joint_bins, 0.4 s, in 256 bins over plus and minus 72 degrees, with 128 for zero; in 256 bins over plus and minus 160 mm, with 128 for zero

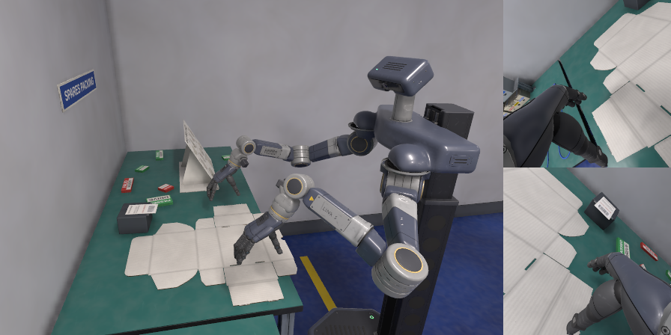R joints 30 67 -60 69 49 -76 14, 641 -174 906, -9 -2 -100, 97 24 -9, 96, tips 15 -12 123, 21 106 124, 4 106 125, -13 107 122, -28 104 102. L joints 67 76 -73 109 58 -87 44, 485 298 966, -7 -2 -100, -98 -17 7, 96, tips 15 12 123, 21 -106 124, 4 -106 125, -13 -107 122, -28 -104 102. Torso joints 532. Base. Camera 479 1092 1552, 4 -93 -38, -100 -4 1

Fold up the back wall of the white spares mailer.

128 124 126 126 126 133 127 255 128 128 128 128 128 128 128 128 128 128 128 128 128 128 128 116 117 112 111 109 141 138 255 128 128 128 128 128 128 128 128 128 128 128 128 128 128 128 127 128 128 128
